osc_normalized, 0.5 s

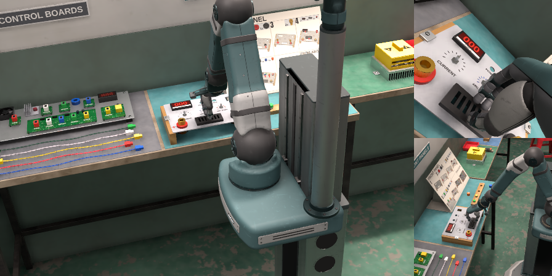R 77 -475 80, 0 0 -100, 1 -100 0, 14, tips 16 33 124, 21 62 125, 4 63 125. Base. Camera 411 1176 1117, -16 -81 -56, -97 23 -6

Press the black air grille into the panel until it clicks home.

[0.002, 0.002, -0.084, 0.000, 0.000, 0.000, 1.00, 0.012, 0.135, -0.038, -0.012, -0.089, -0.023, 0.000, -0.044, -0.018, 0.000, 0.000, 0.000]
